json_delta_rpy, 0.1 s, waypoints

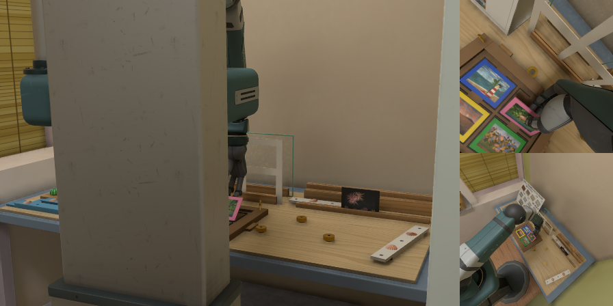R 544 134 870, -66 5 -75, 74 -10 -67, 12, tips 15 33 124, 21 61 126, 4 60 126. Base. Camera -751 -404 1259, 91 37 -19, 37 -93 -1

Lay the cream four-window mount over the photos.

{"arm": {"position": {"x": 4.5, "y": -0.4, "z": 0.0}, "rotation": {"roll": 0.5, "pitch": -1.3, "yaw": 0.2}, "grip": 0.14, "thumb": {"thumb_x": 0.1, "thumb_y": 0.3, "thumb_z": 0.1}, "index": {"index_x": -0.7, "index_y": 0.0, "index_z": 0.0}, "middle": {"middle_x": 0.0, "middle_y": -0.6, "middle_z": 0.0}}}
